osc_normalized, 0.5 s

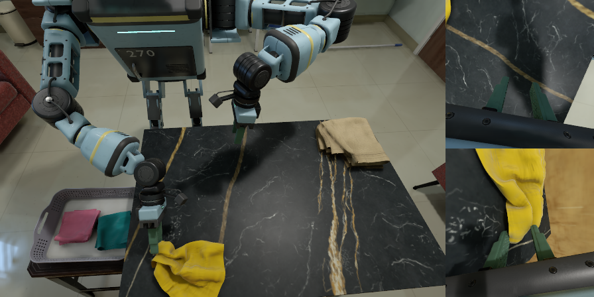R 707 9 780, 76 0 -65, 65 -2 76, 37. L 441 256 922, 12 -13 -98, -99 -2 -12, 37. Base. Camera 882 175 1471, -58 5 -81, 7 100 1

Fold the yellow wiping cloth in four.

[0.012, 0.004, 0.000, 0.000, 0.000, 0.000, 0.33, 0.000, 0.000, 0.000, 0.000, 0.000, 0.000, 0.33, 0.000, 0.000, 0.000]
